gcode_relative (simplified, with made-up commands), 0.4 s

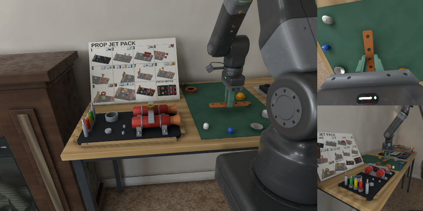R 475 -48 849, 0 0 -100, 99 -11 0, 23. Camera -235 312 1229, 89 -9 -45, -13 -99 -4

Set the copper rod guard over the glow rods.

G91 G1 X-1.6 Y90.7 Z26.7 A0.0 B-0.2 C-14.8 S0.3
